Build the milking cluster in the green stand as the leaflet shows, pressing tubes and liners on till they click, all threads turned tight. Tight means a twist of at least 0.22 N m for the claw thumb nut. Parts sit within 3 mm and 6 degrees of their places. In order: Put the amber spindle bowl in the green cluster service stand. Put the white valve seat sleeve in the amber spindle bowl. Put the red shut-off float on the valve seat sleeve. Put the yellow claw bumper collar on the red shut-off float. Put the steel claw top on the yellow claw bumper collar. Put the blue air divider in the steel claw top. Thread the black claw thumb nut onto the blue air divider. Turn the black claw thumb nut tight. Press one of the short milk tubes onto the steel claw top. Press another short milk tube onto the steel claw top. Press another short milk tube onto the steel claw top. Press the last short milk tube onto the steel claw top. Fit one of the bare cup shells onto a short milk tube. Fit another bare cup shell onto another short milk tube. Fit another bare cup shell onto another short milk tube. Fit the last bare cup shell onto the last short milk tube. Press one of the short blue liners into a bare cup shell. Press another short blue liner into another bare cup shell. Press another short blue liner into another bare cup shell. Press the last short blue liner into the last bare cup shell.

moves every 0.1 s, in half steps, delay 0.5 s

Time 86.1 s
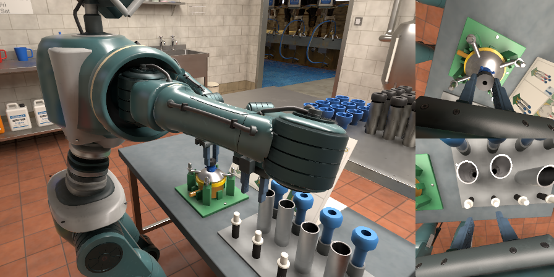C524 R529610400500600499570499428044e529540327 L503622468500600500583500556030e461551528

L498502504501612501500
L500502503501612501500e504484499
L501502504501612501500
L501502504501612501500
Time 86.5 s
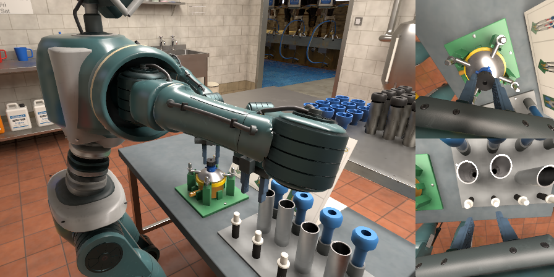C524 R529610400500600499570499428044e529540327 L503622468500600500598500478030e462548527

L500502503501612499500e506488495
L500502503501612499500
L503502503501612501500
L501502501500608500500
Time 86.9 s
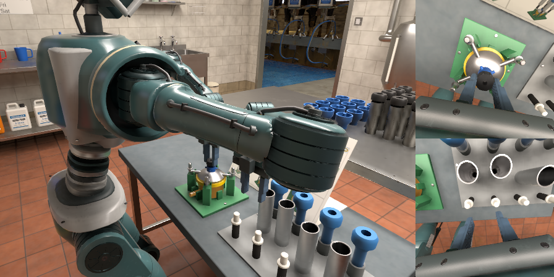C524 R529610400500600499570499428044e529540327 L503622468500600500551500414030e463545527

L501502501501590499500e506490495
L501502501501566499500
L501502501500536500500
hold
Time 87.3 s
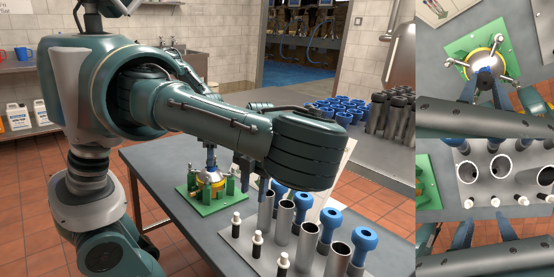C524 R529610400500600499570499428044e529540327 L503622468500600500482500402030e463543527

hold
hold
L500500500501500499516
hold
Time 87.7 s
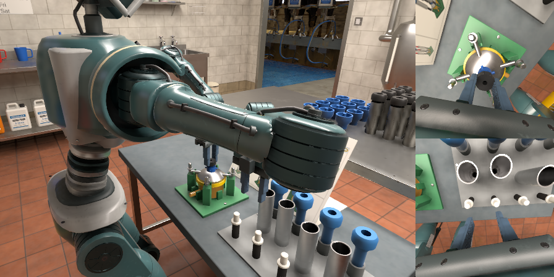C524 R529610400500600499570499428044e529541327 L503622468500600500430500429030e464541526

hold
L501498499500492500500
L501498501500454500500
L500500500500412500500
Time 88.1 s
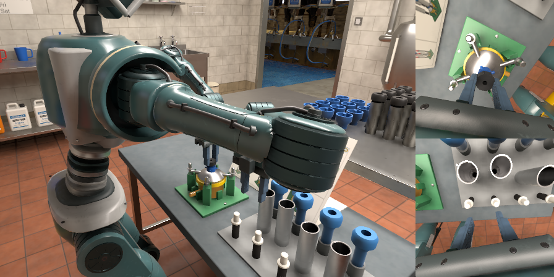C524 R529610400500600499570499428044e529541327 L503622468500600500429500429036e464541526

L500500500500392500500e499504501
L500500500500388500500
L501500501500388500500
L500500500500388500500
